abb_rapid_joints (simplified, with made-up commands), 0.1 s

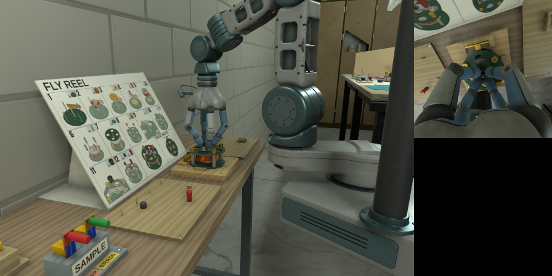R joints -41 32 -6 129 0 57 128, 449 152 85, 0 0 -100, -48 -88 0, 21, tips 0 -20 156, 20 0 158, 0 20 158, -20 0 158. Torso joints 583. Base. Camera -233 713 317, 75 -62 -25, -64 -77 -1
MoveAbsJ [-41.2,32.1,-6.4,129.2,-0.1,57.0,128.1], v10, fine, tool0;
g_MoveTo 20.8;
Set_thumb [0.0,-19.9,156.5];
Set_index [19.8,0.0,157.6];
Set_middle [0.0,19.8,157.8];
Set_ring [-19.6,0.0,158.0];
Set_torso [582.9];
Set_base [0.0,0.0,0.0];

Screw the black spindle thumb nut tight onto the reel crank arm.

MoveAbsJ [-41.2,32.2,-6.4,129.3,-0.2,57.0,128.2], v10, fine, tool0;
g_MoveTo 30.7;
Set_thumb [0.0,-23.9,157.5];
Set_index [24.8,0.0,157.6];
Set_middle [0.0,24.8,157.8];
Set_ring [-25.6,0.0,157.2];
